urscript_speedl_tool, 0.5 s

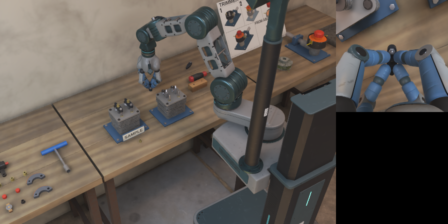R -104 1099 1452, 0 100 1, -78 -1 63, 14, tips 0 -17 156, 17 0 156, 0 16 156, -16 0 156. Base. Camera 2018, -1 66 75, 100 2 0

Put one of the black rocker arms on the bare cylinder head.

speedl(in_tool([-0.007, -0.138, -0.135, 0.00, 0.00, -0.57]), a=5)
rq_move(255)
set_thumb([0.000, 0.004, -0.003])
set_index([-0.005, 0.000, -0.003])
set_middle([0.000, -0.004, -0.003])
set_ring([0.004, 0.000, -0.004])
set_base([0.000, 0.000, 0.000])
